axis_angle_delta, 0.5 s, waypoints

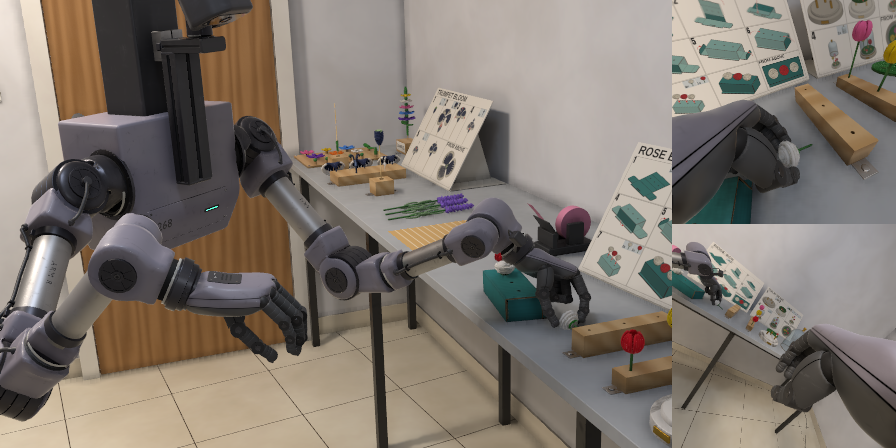R 560 -308 990, 32 28 -91, 69 59 42, 19, tips 15 30 124, 22 64 125, 5 64 126, -12 64 122, -32 65 109. L 707 306 823, 34 -29 -90, -65 -76 0, 33, tips 15 -22 124, 23 -70 125, 5 -70 125, -11 -40 63, -27 -38 57. Base. Camera 1181 -1003 1419, -58 77 -28, 81 59 -6

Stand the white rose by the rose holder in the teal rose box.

right position: 0.0 0.0 0.0; thumb: 0.0 0.0 0.0; index: 0.0 0.1 0.0; middle: 0.0 -0.1 0.0; ring: 0.0 0.0 0.0
left position: -0.3 0.4 5.5; gripper: 1.8; thumb: 0.0 -0.5 -0.1; index: -0.1 0.3 0.0; middle: 0.0 0.2 0.0; ring: 0.0 -0.1 -0.4; little: 0.0 -0.1 -0.3
base: 0.0 0.0 0.0
